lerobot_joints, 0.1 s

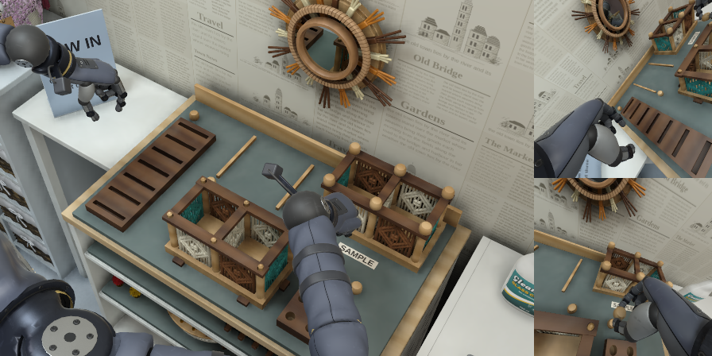R joints 76 56 -83 108 51 -61 71, 585 -216 942, 3 21 -98, 99 -13 0, 10, tips 15 29 124, 16 62 125, 7 45 62, -10 42 56, -22 41 51. L joints 97 75 -94 129 68 -63 45, 468 258 1017, 0 0 -100, -97 26 0, 21, tips 15 -22 125, 15 -72 126, 6 -43 74, -10 -40 66, -21 -39 60. Torso joints 692. Base. Camera -23 -618 1931, 48 43 -76, 68 -74 1
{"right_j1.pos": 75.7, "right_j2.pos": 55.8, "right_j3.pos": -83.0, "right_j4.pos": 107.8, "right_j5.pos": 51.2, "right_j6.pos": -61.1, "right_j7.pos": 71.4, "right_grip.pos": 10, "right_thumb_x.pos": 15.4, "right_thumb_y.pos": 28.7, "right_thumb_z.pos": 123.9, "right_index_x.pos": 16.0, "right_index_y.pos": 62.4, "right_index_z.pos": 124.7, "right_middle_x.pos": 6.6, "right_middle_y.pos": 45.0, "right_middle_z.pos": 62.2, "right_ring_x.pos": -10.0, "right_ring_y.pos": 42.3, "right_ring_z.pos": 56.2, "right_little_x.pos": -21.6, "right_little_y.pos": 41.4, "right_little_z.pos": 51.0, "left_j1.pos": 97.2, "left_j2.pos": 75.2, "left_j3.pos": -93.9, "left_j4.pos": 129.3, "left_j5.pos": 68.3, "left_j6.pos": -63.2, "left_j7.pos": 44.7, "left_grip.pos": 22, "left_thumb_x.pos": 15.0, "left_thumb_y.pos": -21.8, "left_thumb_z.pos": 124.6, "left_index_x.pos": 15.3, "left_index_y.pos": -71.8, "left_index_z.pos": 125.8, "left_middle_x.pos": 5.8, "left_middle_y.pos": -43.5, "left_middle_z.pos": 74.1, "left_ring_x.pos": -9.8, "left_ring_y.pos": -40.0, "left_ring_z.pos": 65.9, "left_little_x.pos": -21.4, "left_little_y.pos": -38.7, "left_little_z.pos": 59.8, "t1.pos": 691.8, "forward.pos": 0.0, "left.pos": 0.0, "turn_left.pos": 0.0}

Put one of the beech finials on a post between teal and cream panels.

{"right_j1.pos": 77.2, "right_j2.pos": 56.8, "right_j3.pos": -82.4, "right_j4.pos": 108.6, "right_j5.pos": 58.5, "right_j6.pos": -58.0, "right_j7.pos": 60.6, "right_grip.pos": 0, "right_thumb_x.pos": 16.0, "right_thumb_y.pos": 38.3, "right_thumb_z.pos": 121.4, "right_index_x.pos": 17.2, "right_index_y.pos": 53.2, "right_index_z.pos": 121.9, "right_middle_x.pos": 6.6, "right_middle_y.pos": 45.1, "right_middle_z.pos": 62.1, "right_ring_x.pos": -10.5, "right_ring_y.pos": 41.9, "right_ring_z.pos": 56.7, "right_little_x.pos": -21.2, "right_little_y.pos": 41.4, "right_little_z.pos": 51.0, "left_j1.pos": 97.2, "left_j2.pos": 75.2, "left_j3.pos": -93.9, "left_j4.pos": 129.3, "left_j5.pos": 68.3, "left_j6.pos": -63.2, "left_j7.pos": 44.7, "left_grip.pos": 22, "left_thumb_x.pos": 15.2, "left_thumb_y.pos": -21.3, "left_thumb_z.pos": 124.5, "left_index_x.pos": 15.1, "left_index_y.pos": -71.6, "left_index_z.pos": 125.7, "left_middle_x.pos": 5.7, "left_middle_y.pos": -43.6, "left_middle_z.pos": 74.3, "left_ring_x.pos": -9.8, "left_ring_y.pos": -39.9, "left_ring_z.pos": 65.8, "left_little_x.pos": -21.2, "left_little_y.pos": -38.7, "left_little_z.pos": 59.9, "t1.pos": 691.8, "forward.pos": 0.0, "left.pos": 0.0, "turn_left.pos": 0.0}
